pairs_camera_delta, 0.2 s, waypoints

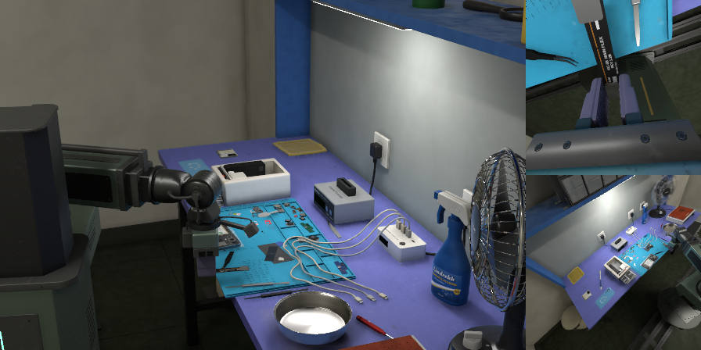R -122 200 1494, 1 93 36, 11 36 -93, 17. Camera 762, -1 -93 -36

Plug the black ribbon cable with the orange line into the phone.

position x=+4 y=-12 z=+31 rotation rx=-0.1 ry=-4.4 rz=-1.7 grip=-2
